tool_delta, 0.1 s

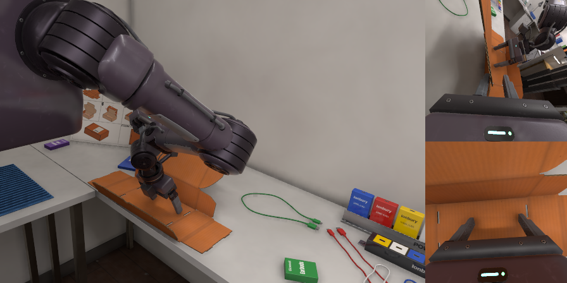R -99 569 906, 27 90 34, 78 0 -62, 100. L -181 459 1094, 33 50 -80, -57 -57 -59, 30. Base. Camera 1387, 3 37 93, 100 -8 0

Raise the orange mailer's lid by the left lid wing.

R495503510500499501501 L508485472499490492470 B500500500
